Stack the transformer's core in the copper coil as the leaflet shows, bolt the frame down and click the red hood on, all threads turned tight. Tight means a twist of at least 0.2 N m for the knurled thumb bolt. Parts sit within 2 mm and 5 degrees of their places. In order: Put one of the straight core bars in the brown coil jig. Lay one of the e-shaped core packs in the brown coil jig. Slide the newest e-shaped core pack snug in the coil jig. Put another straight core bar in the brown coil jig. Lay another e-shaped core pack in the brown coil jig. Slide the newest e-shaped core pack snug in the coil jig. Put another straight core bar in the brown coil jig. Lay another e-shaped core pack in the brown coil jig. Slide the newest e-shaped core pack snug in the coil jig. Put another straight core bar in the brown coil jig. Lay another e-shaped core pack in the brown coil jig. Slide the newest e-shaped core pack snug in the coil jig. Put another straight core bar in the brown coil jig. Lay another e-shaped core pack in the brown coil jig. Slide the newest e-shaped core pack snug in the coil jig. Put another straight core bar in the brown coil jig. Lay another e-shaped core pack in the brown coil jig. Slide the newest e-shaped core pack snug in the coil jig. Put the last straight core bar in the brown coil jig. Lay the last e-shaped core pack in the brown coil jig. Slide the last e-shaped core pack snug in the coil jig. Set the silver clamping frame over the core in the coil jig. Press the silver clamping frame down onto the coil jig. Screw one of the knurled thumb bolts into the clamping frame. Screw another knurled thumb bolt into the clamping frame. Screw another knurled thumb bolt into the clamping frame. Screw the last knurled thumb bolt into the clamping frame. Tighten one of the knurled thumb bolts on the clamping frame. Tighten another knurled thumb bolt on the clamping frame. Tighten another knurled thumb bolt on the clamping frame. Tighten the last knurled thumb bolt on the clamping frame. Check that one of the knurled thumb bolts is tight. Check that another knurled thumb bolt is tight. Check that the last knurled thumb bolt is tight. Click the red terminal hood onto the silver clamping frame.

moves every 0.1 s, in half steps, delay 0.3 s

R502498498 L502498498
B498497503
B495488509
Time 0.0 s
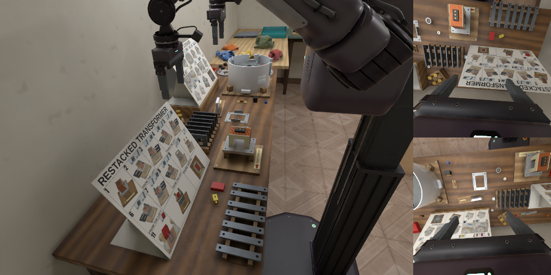C534 R510556526500600500475500403110e585477516 L472567419500600500474500403110e507485353

L504498498 B490477518
B485466527
B481457534
B479451538
B478448541
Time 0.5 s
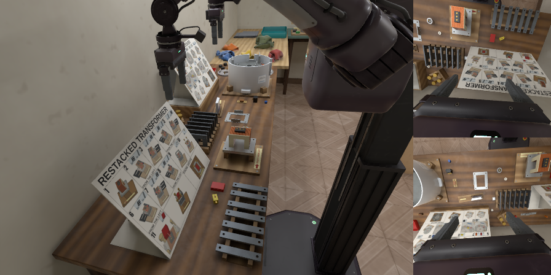C534 R509556527500600500478500402110e585477520 L475567419500600500478500402110e512484355

R500500498 B478448541
B480451539
B482456535
B485464529
B488474522
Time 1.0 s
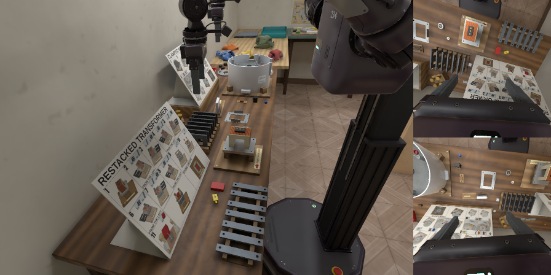C534 R510556538500600500493500400110e585477540 L492566426500600500493500400110e537485366

B493485513
hold
hold
hold
hold
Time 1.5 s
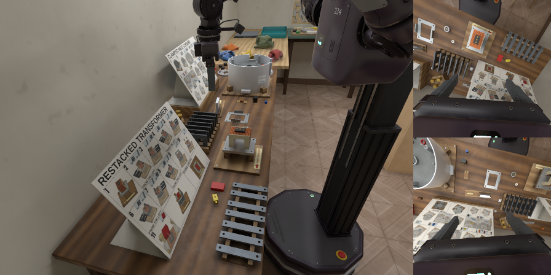C534 R509556543500600500502500400110e583477553 L501566430500600500502500400110e552485375

hold
hold
hold
hold
hold
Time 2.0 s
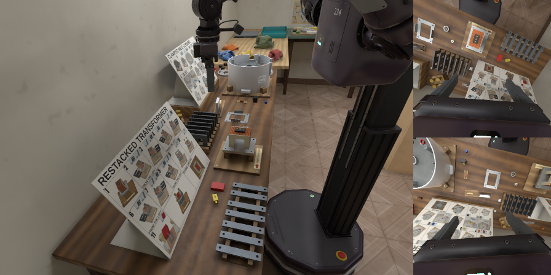C534 R508556542500600500502500400110e583477553 L500567429500600500501500400110e552485375

R503498496
R504498503 L504498499
R506498511
R509496518502498502500
R511494526501498504500
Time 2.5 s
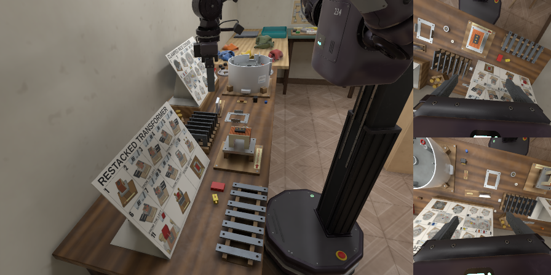C534 R508556542500600500502500400110e583477553 L500567429500600500502500400110e552485375

R514496533501498504500
R517496540503496507500
R520498544503496507500e526502513
R524500549503494507500e528502511
R527504554503494507500
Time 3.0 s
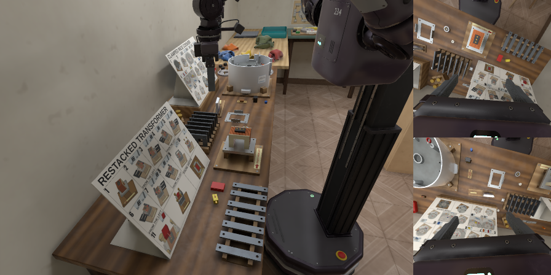C534 R510556550497600501503501400110e587478556 L501567429500600500501500400110e552484375

R530508556503492507500
R535514555503490507500
R537520552501488506500
R538528548501486504500
R537536541501484504500
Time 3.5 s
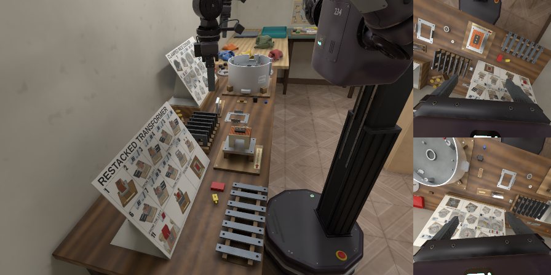C534 R517557565491600502510503401110e597481562 L501567429500600500502500400110e552485375

R535542533499482506500
R533550522499478506500
R528558511499474504500e524546523
R521562498499470504500e518558526
R513566484499466506500e512564525
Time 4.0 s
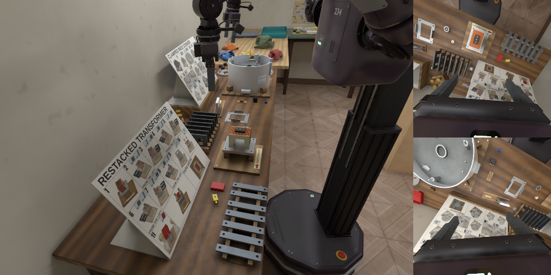C534 R526567577485599499525503403110e610490570 L501567429500600500502500400110e552485375

R507568471499464506500e506564521
R499566459499460506500e498566520
R489562447499454508500e487570518
R481558436501450508500e477572516
R477554427504448509500e468562510
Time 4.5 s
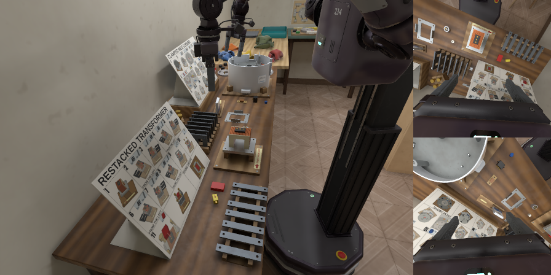C534 R529586574481598492554504416110e616505576 L501567429500600500501500400110e552485375

R472546420506446511500e460554507
R471538415508444512500e456550506
R467526413510442514500
R469522413512442512500
R469514415516440513500e440528493 Le497502508
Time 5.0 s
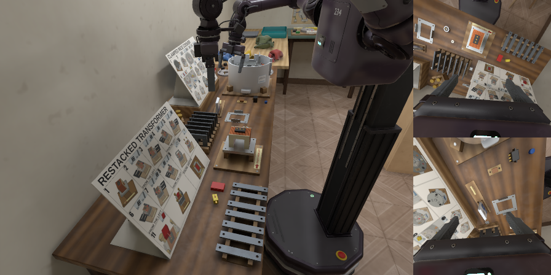C534 R522601555479597485587511452110e610522579 L500567429500600500502500400110e552485375

R470506419518440515500e440514493
R466498417523432518500e433504490
R471496426523438516500e433498486
R477494439524446515500e442494485
R481490450526448515500e446486484 L502500498
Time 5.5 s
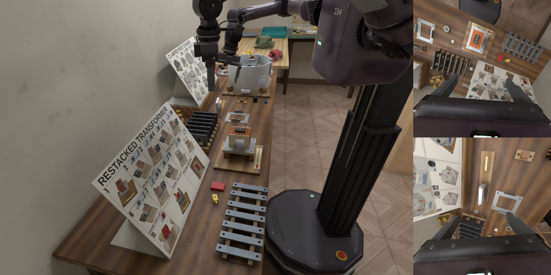C534 R514606532475596485596526509110e597530578 L501567429500600500502500400110e552485375

R481486458528450513500e450480483 Le496502509
R484484467528452513500e453476481
R485484473528456513500e460474483
R486482479526460511500e463468481
R489482484526464511500e469466482
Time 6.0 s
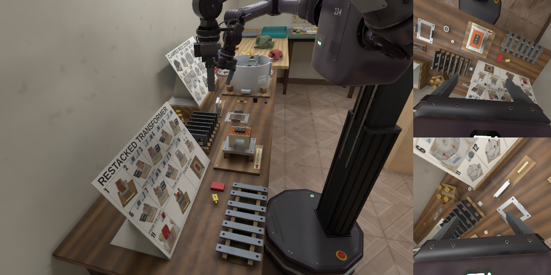C534 R507604518468595494573529562110e582527574 L500567429500600500502500400110e552484375

R490482490524468511500e475470483
R491482496525472509500e477472484
R492484499523476506500e480476486
R492484499519480506500e482478487
R494486501517484505500e488478490
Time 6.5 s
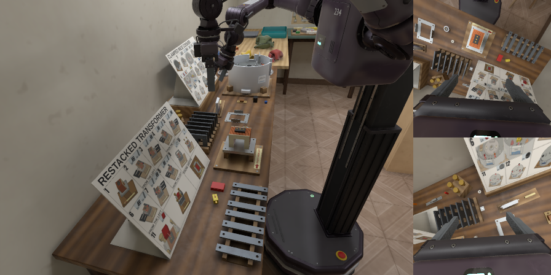C534 R503599514458591504544516588110e574519570 L500567429500600500502500400110e552484375

R496488501513486504500e490482490
R498490502509490504500e492486490
R500492500508494503500
hold
R502498498
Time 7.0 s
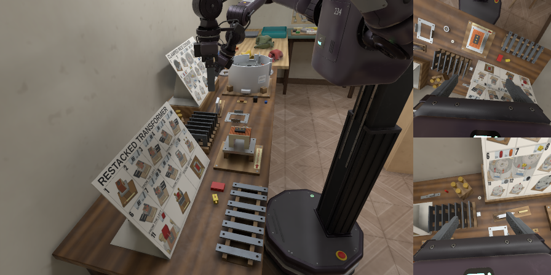C534 R501596515453587511527502596110e571513567 L500567429500600500502500400110e552484375

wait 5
R505496497
hold
R503496496
hold
hold
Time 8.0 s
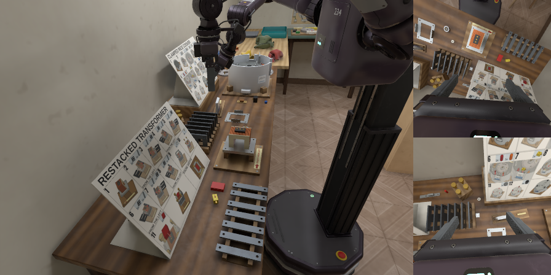C534 R501596515452587513526500597110e570512566 L500567429500600500502500400110e552484375

L517522483500534500460
L532546469500570500460
L537556462500582500460
L537554462500580500500e508504467
L537554464500580500460e509502471
L537554466500580500460e509504473
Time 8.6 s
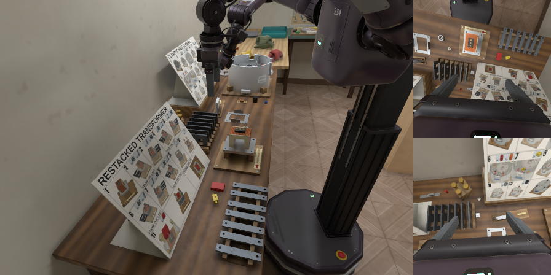C534 R501595515452587512526501597110e570512566 L503572426500600500476500403110e553485371

L537554466500580500460e505514470
L537554466500582500460e500526465
L537554464500582500460e495540460
L537554464500580500468e496548457
L537554464500580500500e499544459
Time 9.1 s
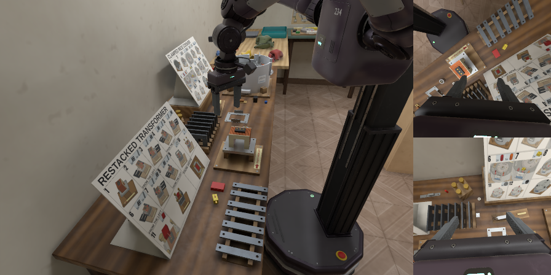C534 R501595515452587513526500597110e570512566 L513587417500600500415500448070e555487362

L537554466500582500500e501546462
L537554466500582500500e503548464
L535554466500582500500e507544463
L535554466500580500500e509548463
L537554466500580500500e511558463
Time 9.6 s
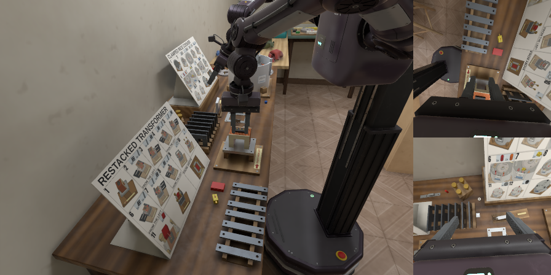C534 R501595515451587513526500597110e570511566 L523603408500600500403500523028e556499350

L537554466500582500500e518566457
L535554464500582500500e521562463
L537554466500582500500e522550469
L537554466500582502500e526546470
L537554466502582502500e530544471
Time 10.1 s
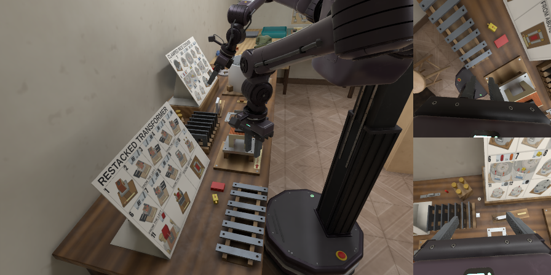C534 R501595515451587513526500597110e570511566 L532618399500600500447500585028e559514339

L534556470502576500500e527538476
L522560482500546500500e510540490
L507558493500516500500e495538507
L502536500
hold
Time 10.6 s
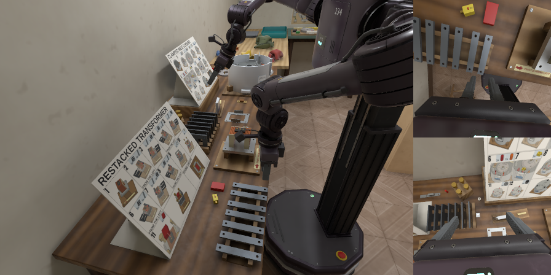C534 R501595514451587513526500597110e570512566 L542634390500600501520499598028e567526331

L502500500
hold
L502500498
L502510500
L504522503
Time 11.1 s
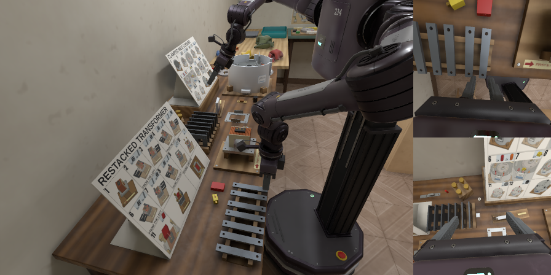C534 R501595514452587513526500597110e570512566 L543642389500600500527499596028e567531331

L504526503
L502524500
L502518500500500502500
L502512498
hold
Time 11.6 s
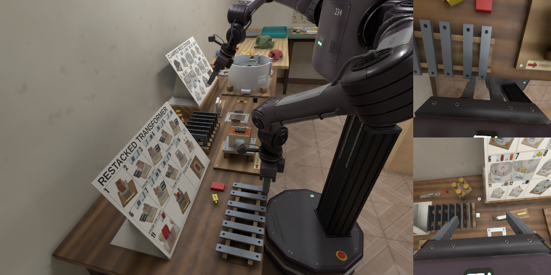C534 R501595514452587513526500597110e570512566 L543646389501600500527499596028e566533332

L500500500
hold
hold
hold
hold
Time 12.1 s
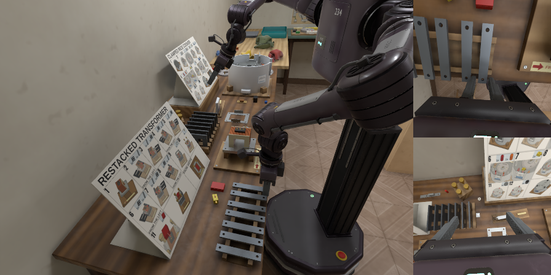C534 R501595514451587513526500597110e570512566 L543649389500600500527500596028e565535333

hold
L504498501
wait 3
L500498498500500500472
hold
hold
L502500500
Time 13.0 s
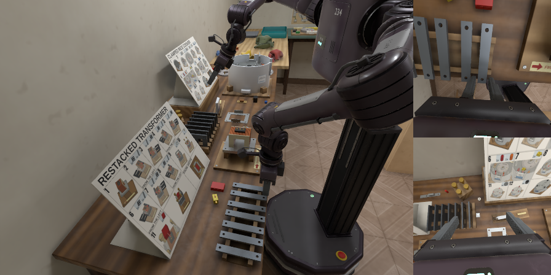C534 R501595514451587513526500597110e570512566 L543649389500600500527500596028e565535333

hold
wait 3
L505458517
L510418536
L512406555
L514412570e459466535
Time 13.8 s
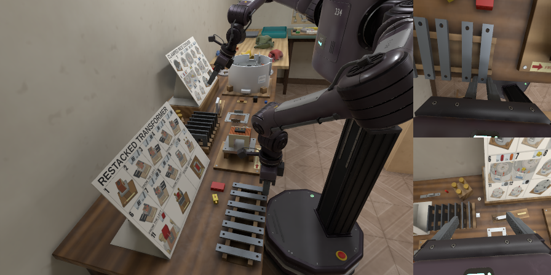C534 R501595514451587513526500597110e570512566 L543649389500600500527500596019e565535333

L515416576498498500500e448466549
L514418578e449466554
L514420578e450450562
L515420576e455432569
L512426579e461422578
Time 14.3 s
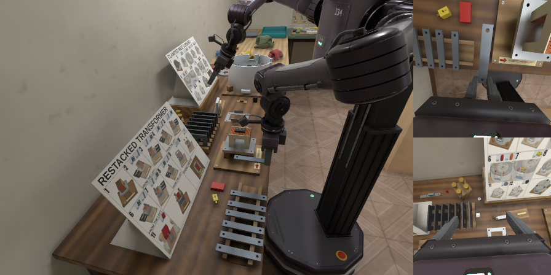C534 R501595514451587513526500597110e570512566 L545626404500600500526500597019e558526339

L509436585e469420590
L499460595e470442598
L490490600502498500500e469480602
L488532585
L492568564
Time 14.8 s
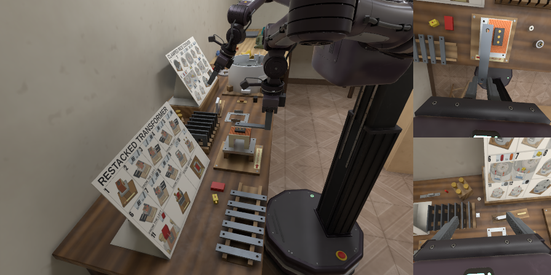C534 R501595515452587513526500597110e570512566 L548606427500600499526501597019e546508360

L499592540
L500600520e483576540
L492588499
L484568485
L488536486
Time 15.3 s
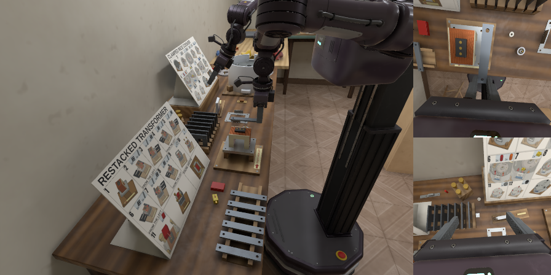C534 R501595515452587513526500597110e570511566 L545617448500600500525500597019e538513383

L497510493
hold
hold
hold
hold
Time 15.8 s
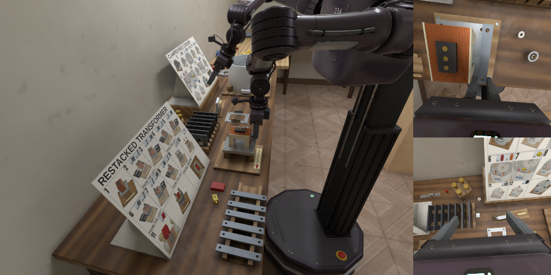C534 R501595515452587513526500597110e570511566 L543632447500600500525500597019e537524384

hold
L503498496
L503498496
hold
hold
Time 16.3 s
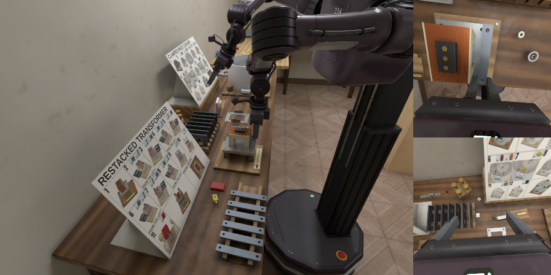C534 R501595515452587513526500597110e570511566 L543632447500600500525500597019e537524384

L496502491
L491506484
L494508487
L498506491
L501504496
L502504498
